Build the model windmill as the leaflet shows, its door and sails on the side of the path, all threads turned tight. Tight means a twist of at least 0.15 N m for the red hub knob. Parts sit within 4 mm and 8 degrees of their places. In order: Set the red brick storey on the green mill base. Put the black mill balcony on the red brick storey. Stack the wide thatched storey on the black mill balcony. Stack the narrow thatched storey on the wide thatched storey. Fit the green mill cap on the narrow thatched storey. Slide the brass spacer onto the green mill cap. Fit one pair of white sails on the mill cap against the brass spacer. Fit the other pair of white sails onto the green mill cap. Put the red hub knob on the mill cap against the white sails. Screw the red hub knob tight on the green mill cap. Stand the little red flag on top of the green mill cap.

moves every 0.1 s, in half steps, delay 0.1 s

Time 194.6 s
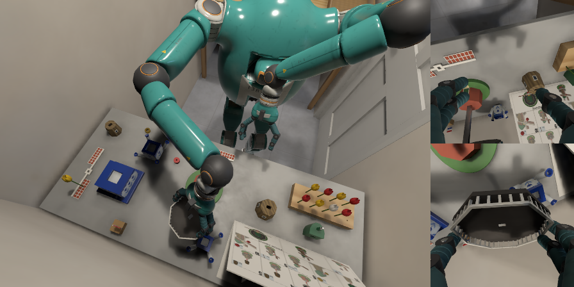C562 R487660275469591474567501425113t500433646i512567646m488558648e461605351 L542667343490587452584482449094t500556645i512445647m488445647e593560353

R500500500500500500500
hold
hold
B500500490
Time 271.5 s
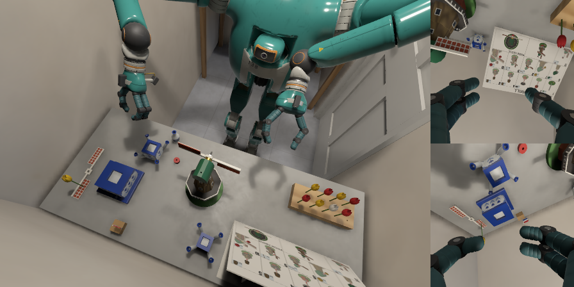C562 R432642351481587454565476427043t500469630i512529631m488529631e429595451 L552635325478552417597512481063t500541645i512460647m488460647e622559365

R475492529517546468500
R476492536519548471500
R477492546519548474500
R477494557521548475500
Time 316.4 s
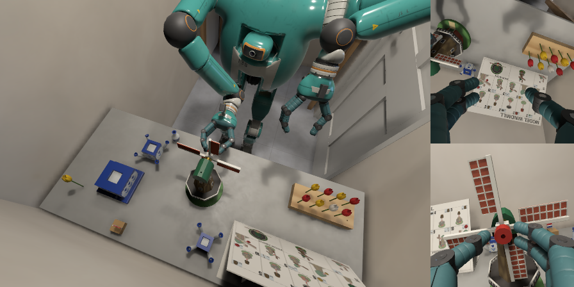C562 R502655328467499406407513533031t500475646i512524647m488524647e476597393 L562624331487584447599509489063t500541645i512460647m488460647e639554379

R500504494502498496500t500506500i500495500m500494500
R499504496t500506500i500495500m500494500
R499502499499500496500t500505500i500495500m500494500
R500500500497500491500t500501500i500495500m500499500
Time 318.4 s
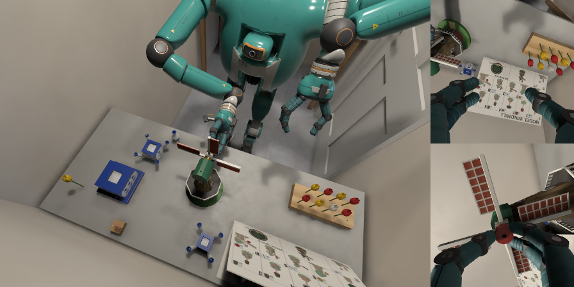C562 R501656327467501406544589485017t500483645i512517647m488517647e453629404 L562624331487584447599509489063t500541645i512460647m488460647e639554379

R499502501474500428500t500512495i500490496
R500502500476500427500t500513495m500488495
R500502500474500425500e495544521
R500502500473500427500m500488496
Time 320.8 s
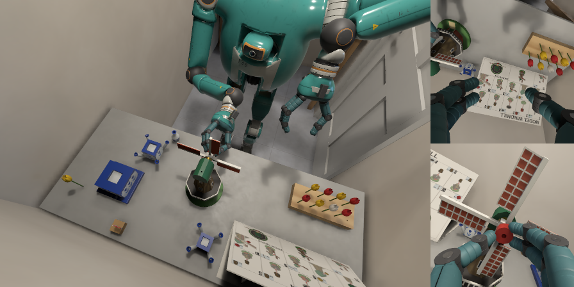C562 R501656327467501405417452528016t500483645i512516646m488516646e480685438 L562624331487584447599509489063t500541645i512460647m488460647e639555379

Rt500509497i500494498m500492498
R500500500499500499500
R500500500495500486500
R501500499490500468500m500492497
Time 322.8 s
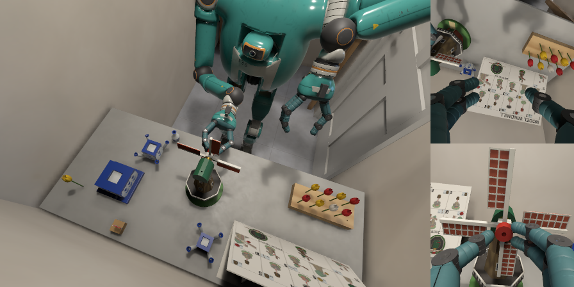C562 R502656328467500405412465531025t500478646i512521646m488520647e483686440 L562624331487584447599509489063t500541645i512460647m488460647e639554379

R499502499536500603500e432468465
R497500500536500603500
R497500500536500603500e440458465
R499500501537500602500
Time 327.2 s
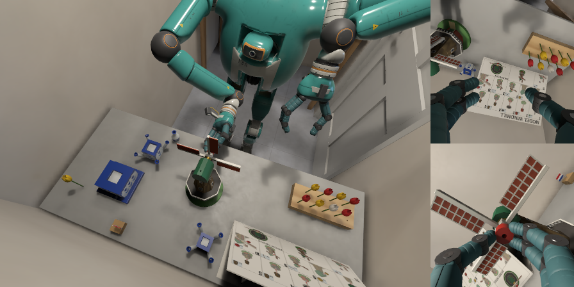C562 R501656327467496406462592510015t500484645i512517646m488516647e459618398 L562624331487584447599509489063t500541645i512460647m488460647e639554379

R500500500474498425500
R500500500474496425500
R497502500473496427500t500512495i500491497m500490496
R497502500473496427500e485544522
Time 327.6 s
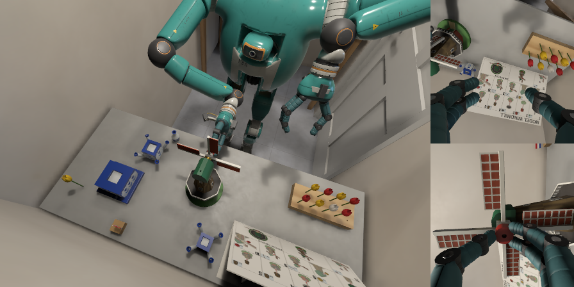C562 R501656327467496406524596488015t500484645i512517646m488516647e455629403 L562624331487584447599509489063t500541645i512460647m488460647e639554379

R500502500474496425500t500513495i500490497m500489496
R500502500474496425500t500514495
R500502500473496424500m500489496e494548522
R500502500473496424500i500489496
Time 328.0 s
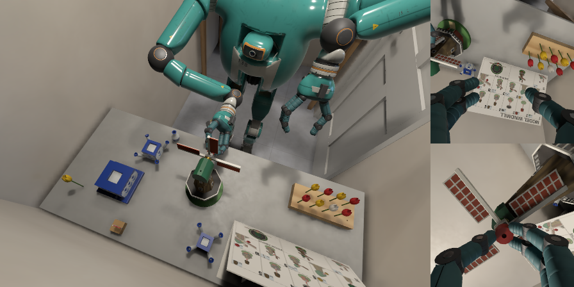C562 R500656327467496406567570474015t500484645i512517646m488516647e452639408 L562624331487584447599509489063t500541645i512460647m488460647e639554379

R501504499472496423500
R501504499472496423500e502548526
R501502499473496421500
R501502499473496421500
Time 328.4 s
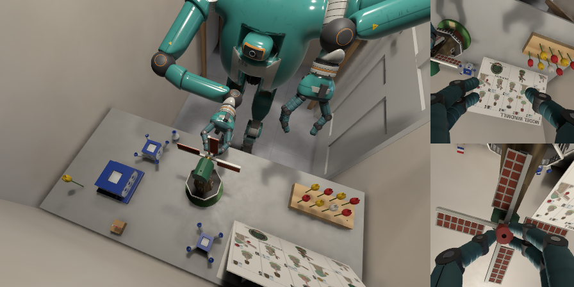C562 R500656327467496406593515466015t500484645i512516646m488516647e453649414 L562624331487584447599509489063t500541645i512460647m488460647e639554379

R501504499472496420500e509546527
R501504499470496418500
R501502499471496415500e515546527
R501502499469496414500
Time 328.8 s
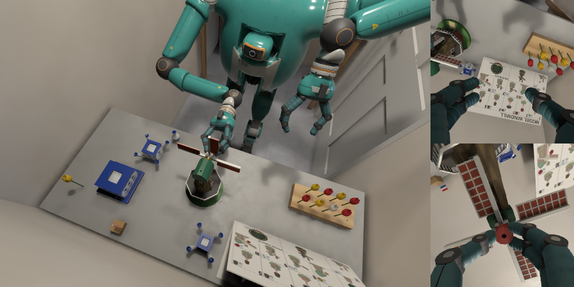C562 R500656327467496406583451473015t500484645i512516646m488516647e455660420 L562624331487584447599509489063t500541645i512460647m488460647e639554379

R501502499469496414500e523546528
R501502499468496413500
R503502497468496410500e530544529
R504502499468496407500
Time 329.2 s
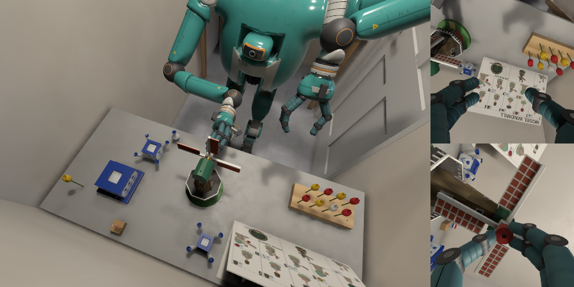C562 R501657327467496406526404495015t500484646i512516646m488516647e461670426 L562624331487584447599509489063t500541645i512460647m488460647e639554379

R503502500467496405500e539542530
R501502499465496404500
R501500499465496401500e546538531
R503500500464496400500
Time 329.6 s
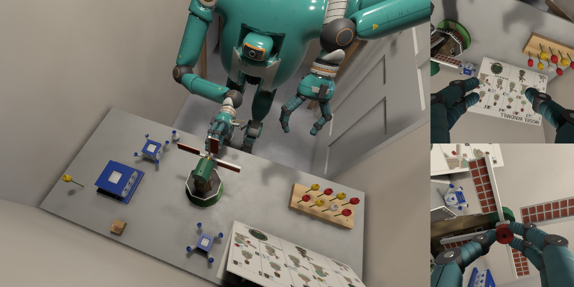C562 R501657327467496406455413519015t500484646i512517646m488516647e470679433 L562624331487584447599509489063t500541645i512460647m488460647e639554379

R501500499465496401500e551532529
R501500499468496410500
R501500499481498444500
R500500500492500480500
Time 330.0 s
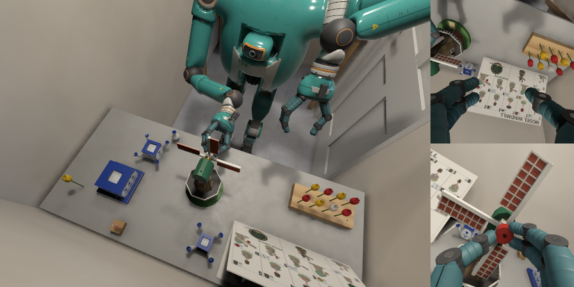C562 R501656327467496406414460532015t500484646i512517646m488516647e481685439 L562624331487584447599509489063t500541645i512460647m488460647e639554379

hold
hold
R501500499495498486500e501500501
R501500499490498468500
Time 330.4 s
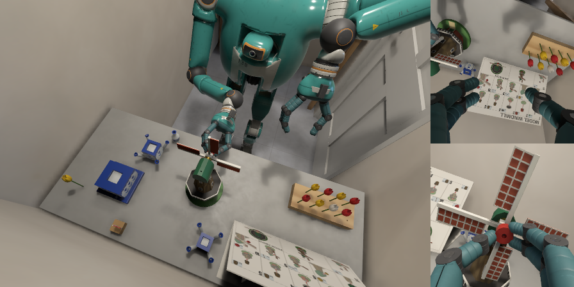C562 R501656327467496406413463533015t500484646i512516646m488516647e481685439 L562624331487584447599509489063t500541645i512460647m488460647e639554379

R500500500484498447500
R500500500478498433500e542514518
R500498500474496428500
R501498499476496433500e568514527
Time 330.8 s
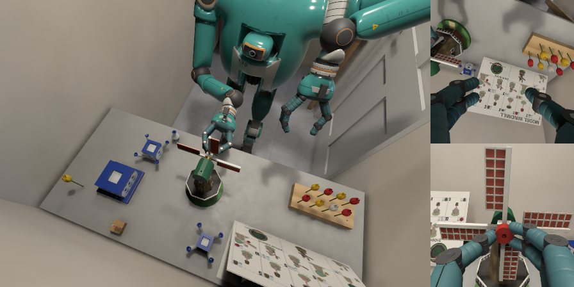C562 R501656327467497406406507533015t500484646i512516646m488516647e490688443 L562624331487584447599509489063t500541645i512460647m488460647e639554379

R500500500486498458500
R500500500495500486500
hold
hold
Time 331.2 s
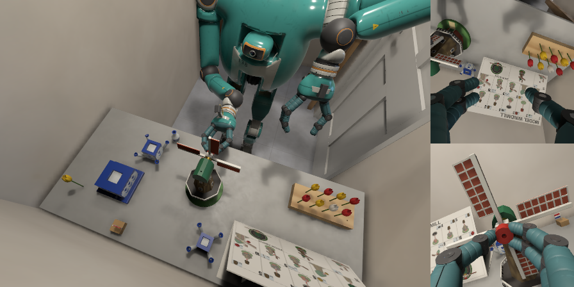C562 R501656327467496406411534530015t500484646i512516646m488516647e497689445 L562624331487584447599509489063t500541645i512460647m488460647e639554379

R500500503503500506500t500511495i500492497m500492497
R500500506505502514500t500504499i500497499m500497499
R501502507509502530500t500499500i500501500m500501500
R504502507514502550500t500498500i500502500m500502500
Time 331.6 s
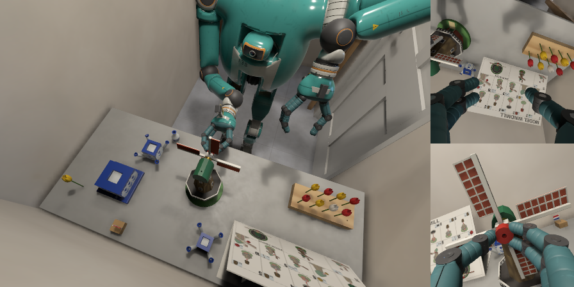C562 R501656327467496406408522532017t500483646i512518647m488517647e495689445 L562624330487584447599509489063t500541645i512460647m488460647e639554379

R504502507523504574500t500497500i500503500m500503500e451494488
R501502504529506596500t500496500i500503500m500504500e437488479
R499504501532506604500t500493499i500506499m500506499
R497504500534508605500i500504500e439478475
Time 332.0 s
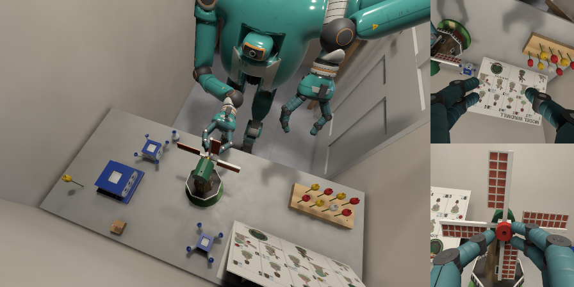C562 R502657328467492406417455533026t500479646i512522647m488521647e483687442 L562624331487584447599509489063t500541645i512460647m488460647e639554379

R497502500536508603500t500497500i500502500m500503500
R499502499536508603500t500499500m500501500e444470470
R500502500536508603500
R497500500536510603500e452464469
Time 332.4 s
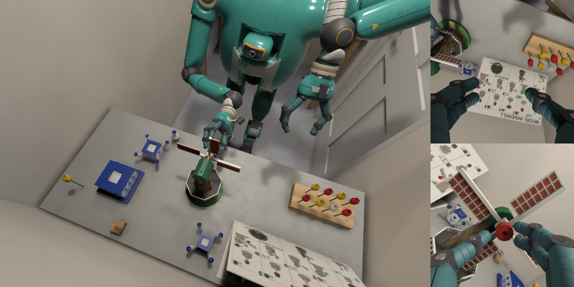C562 R501657328467492406477404516032t500475645i512524647m488524647e471681436 L562624331487584447599509489063t500541645i512460647m488460647e639554379

R497498500536510603500
R497498500539508603500e457458466
R499500501539508603500
R499498501536508603500e464454465
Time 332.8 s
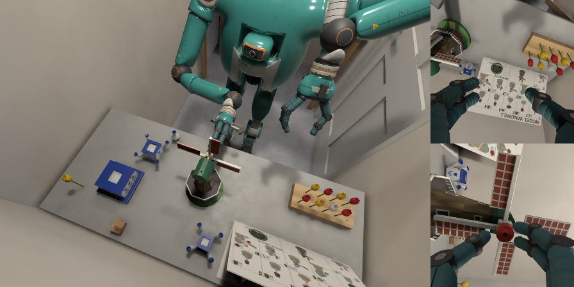C562 R501657328467492406545411492032t500475645i512524647m488524646e462672429 L562624331487584447599509489063t500541645i512460647m488460647e639554379

R500498500536510603500
R500498500536510603500e473448462
R500498500537510602500
R500498500536508600500
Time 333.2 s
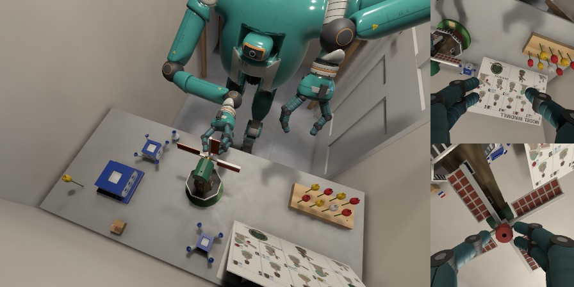C562 R501657329467491406592473470032t500475645i512524647m488524646e456661421 L562624331487584447599509489063t500541645i512460647m488460647e639554379

R500498500536508600500e484444465
R500498500535510599500
R501496499535510596500
R501500499536508595500e496444466
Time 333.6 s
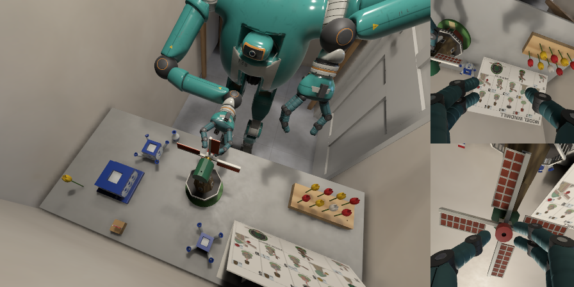C562 R501657329467492406575558468032t500475645i512524647m488524646e453650414 L562624331487584447599509489063t500541645i512460647m488460647e639554379

R501498499533508595500
R501498499533508595500
R501498499535508593500e508442468
R500498500533510592500
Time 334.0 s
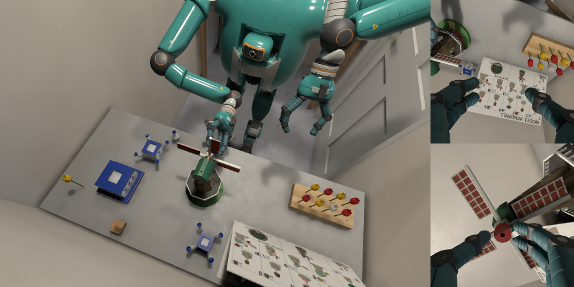C562 R501656328467492406523596484032t500475645i512524647m488524646e453637406 L562624331487584447599509489063t500541645i512460647m488460647e639554379

R503500500532510593500
R503500500533508595500e522440471
R501500499533508595500
R501500499535508593500
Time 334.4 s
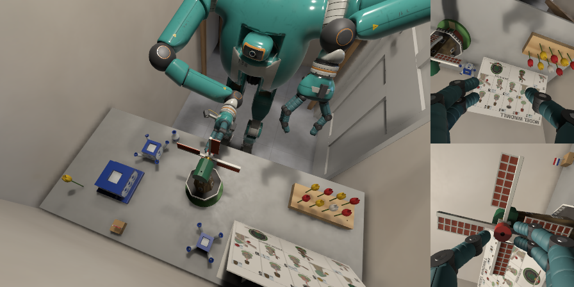C562 R501656328467491406454588508032t500475645i512524647m488524646e458624400 L562624331487584447599509489063t500541645i512460647m488460647e639554380

R503504500536510595500
R501500499532510590500
R501500499519506556500
R500500500506502519500
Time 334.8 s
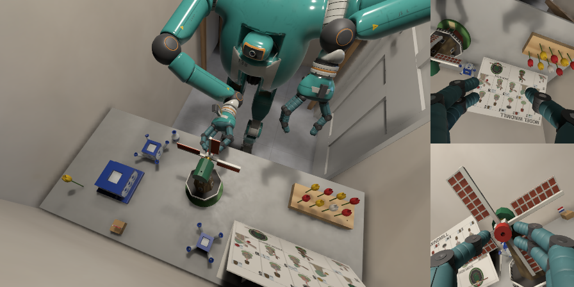C562 R502656328467491406411534528032t500475645i512524647m488524646e464615396 L562624331487584447599509489063t500541645i512460647m488460647e639554379

hold
hold
R499500496501500499500t500504500i500496500m500496500
R497500491503500497500t500505500i500495500m500495500
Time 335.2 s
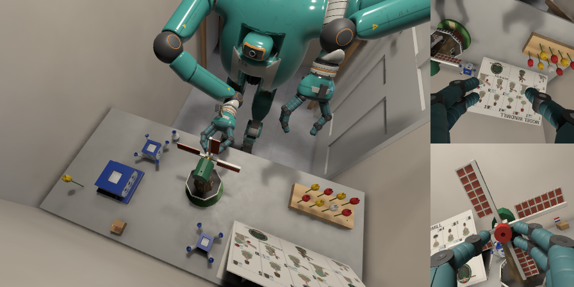C562 R502656328467492406410533529031t500475645i512524647m488524646e464615396 L562624331487584447599509489063t500541645i512460647m488460647e639554379

R499498493500500494500t500505500i500495500
R500500497497498494500t500505500i500495500m500495500
R500500500497498494500t500505500i500495500m500495500
R500500500496500490500t500505500i500495500m500495500
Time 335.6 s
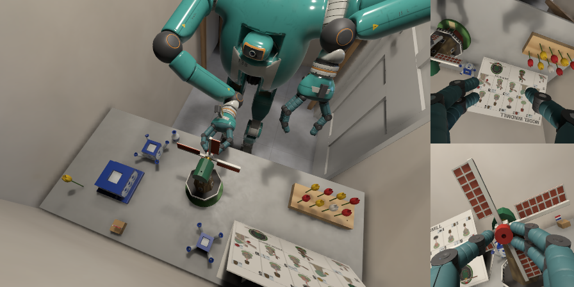C562 R501656327467492406411536528020t500481645i512518647m488518647e463615396 L562624331487584447599509489063t500541645i512460647m488460647e639554379

R500500500494498481500t500499500i500500499m500495500
R500500500491498470500t500505498i500496498m500497499
R499498499485496451500t500511496i500492497m500493497e484520509
R500498500481496436500t500514495i500491497m500493497
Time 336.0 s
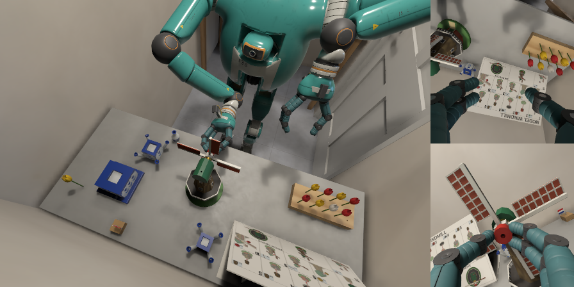C562 R501656327467493406419554525018t500482646i512517646m488516647e461618398 L562624331487584447599509489063t500541645i512460647m488460647e639554379

R500496500478496430500t500510496i500493498m500494497
R499498499479496427500i500492497m500493497
R497498500476496427500
R497498500474496428500i500492498
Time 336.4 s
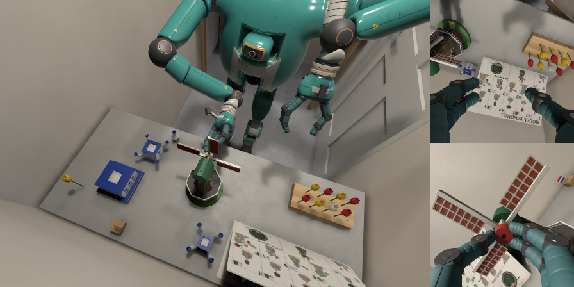C562 R501656327467496406465593509016t500484645i512517646m488516646e455627402 L562624331487584447599509489063t500541645i512460647m488460647e639554379

R499500501474496428500
R500502500474496428500e489540521
R500502500474496428500
R500500500474496428500
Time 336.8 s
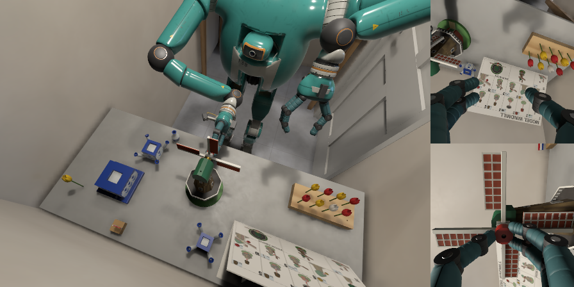C562 R501656327467496406519598489016t500483645i512517647m488516646e453636407 L562624331486584447599509489063t500541645i512460647m488460647e639554380

R500502500473496427500
R500502500473496424500e499546523
R499502501473496424500
R500502500473496424500
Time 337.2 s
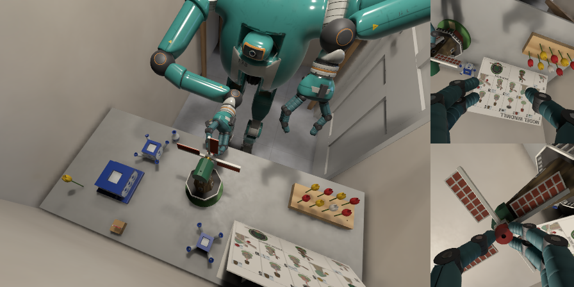C562 R500656327467496406568568473016t500483645i512517647m488516646e452647412 L562624331487584447599509489063t500541645i512460647m488460647e639554379

R500502500473496424500
R500502500472496423500t500510496i500491497e509542524
R500502500472496420500t500509497i500492498
R500502500472496420500
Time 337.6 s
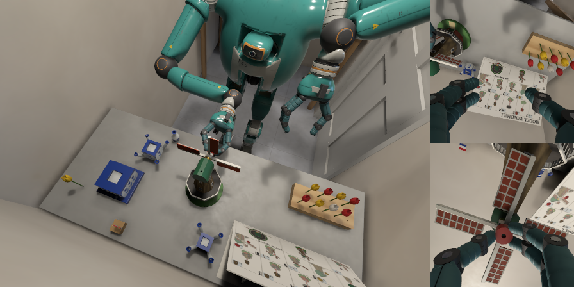C562 R500656327467496406592520467016t500483645i512516647m488516646e454657418 L562624331487584447599509489063t500541645i512460647m488460647e639554379

R500502500470496418500i500492497e517546528
R501502499471496415500
R501502499471496415500
R501502499469496414500e529542528
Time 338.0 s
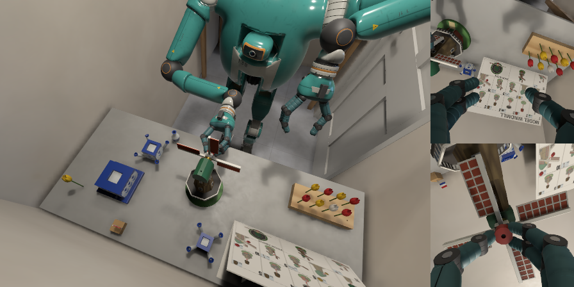C562 R500656327467496406581448474016t500483645i512516646m488515646e459668425 L562624331487584447599509489063t500541645i512460647m488460647e639554379

R501502499469496411500t500511496i500492497m500492498
R501502499468496407500t500510497i500493498m500493498e536542530
R501502499467496405500
R501502499467496405500t500511496i500491497m500492497e544538530
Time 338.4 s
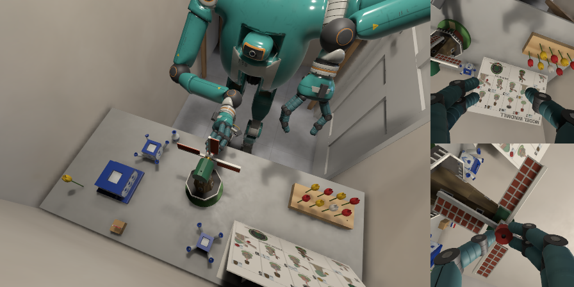C562 R501656327467496406536407491016t500483645i512516646m488516646e467677431 L562624331487584447599509489063t500541645i512460647m488460647e639555379

R501502499467496405500t500512495i500490497m500491497
R501500499465496404500t500514494i500489496m500490496e550532527
R501500499467496405500
R501500499469496408500e553526525
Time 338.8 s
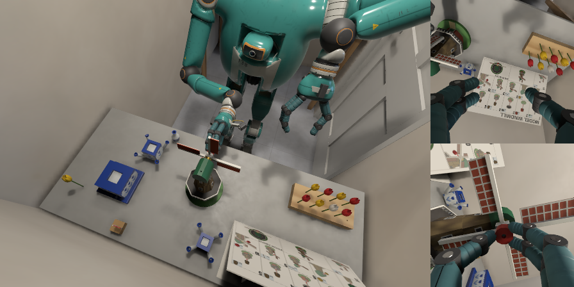C562 R501656327467496406466408516015t500484645i512516647m488516646e478684438 L562624331487584447599509489063t500541645i512460647m488460647e639554379

R501500499469496411500t500512496m500491497
R501500499469496414500t500513494m500490496e553518522
R501500499472496417500
R501500499474498425500e549510517
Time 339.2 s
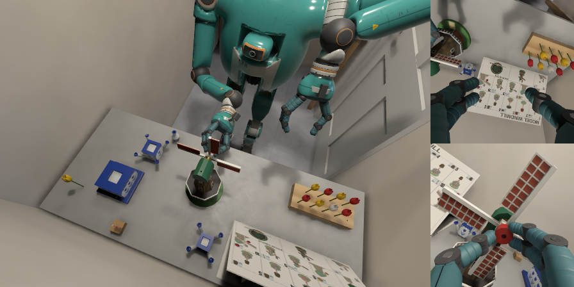C562 R501656327467496406417454531015t500484645i512516646m488515646e490688443 L562624331487584447599509489063t500541645i512460647m488460647e639554379

R500500500485500454500
R500500500
R500502500499500499500
hold
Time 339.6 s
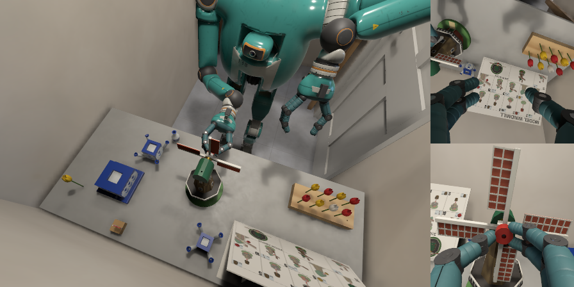C562 R501656327467496406408482534015t500484645i512516646m488515646e494689444 L562624331487584447599509489063t500541645i512460647m488460647e639554379

hold
R500500500
hold
hold
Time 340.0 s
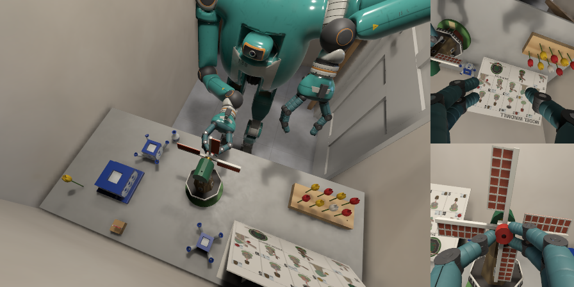C562 R501656327467496406408482534015t500484645i512516646m488515646e494689444 L562624331487584447599509489063t500541645i512460647m488460647e639554379

R501500501503500506500t500507497i500494498m500495498
R501500504504500513500t500501500i500499500m500499500
R503502506509500530500t500499500i500501500m500502500
R503502509515502549500t500498500i500503500m500503500
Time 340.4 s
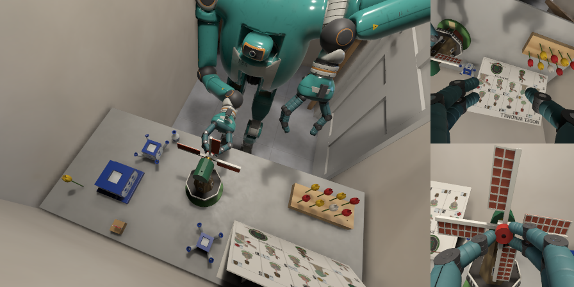C562 R501657327467495406411470533018t500482645i512518647m488517647e492689444 L562624331487584447599509489063t500541645i512460647m488460647e639554379

R501502507521504573500t500496500i500503500m500504500e450490487
R500502503529506593500t500494500i500505500m500506500
R497504500533508603500i500504500e437478474
R499504499533508606500
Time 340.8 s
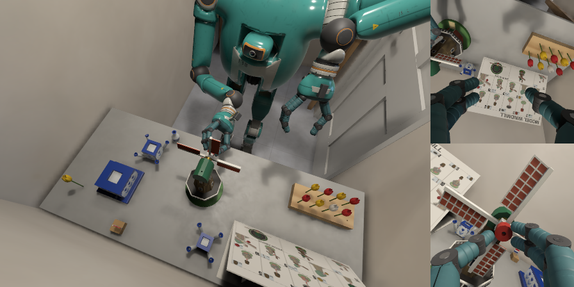C562 R501657328467493406451416524028t500477645i512522647m488522647e480686440 L562624331487584447599509489063t500541645i512460647m488460647e639554379

R497502500534508605500e444470473
R499500501536508603500t500499500
R499498501537508602500e452464469
R497500500537510602500
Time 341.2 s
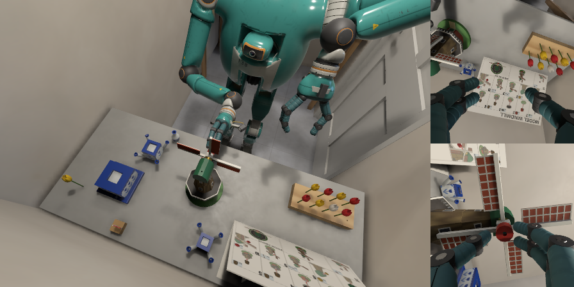C562 R501657328467492406526404499031t500476645i512523647m488523647e468679434 L562624331487584447599509489063t500541645i512460647m488460647e639554379

R499498499536510603500e457458466
R500498500536508603500
R499498501536508603500e464454465
R499500501537510605500
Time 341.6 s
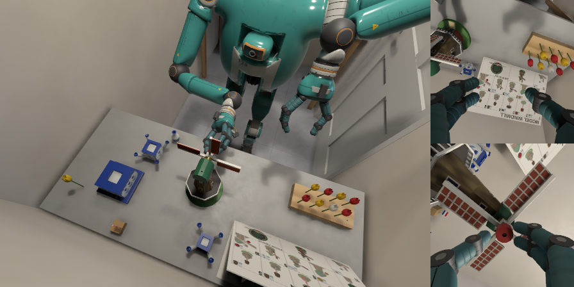C562 R501657328467491406580444477031t500475645i512523647m488523647e460670427 L562624331487584447599509489063t500541645i512460647m488460647e639554379

R500498500537510605500e473450462
R501496499537510602500
R501496499536510600500e480446464
R500498500535508599500
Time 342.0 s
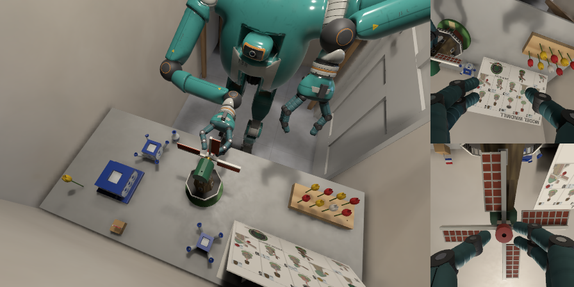C562 R501657328467492406588533466031t500475645i512523647m488523647e455658419 L562624331487584447599509489063t500541645i512460647m488460647e639554379

R500498500535508599500
R501498499535510596500e494444464
R501498499533510595500
R501500499533508595500
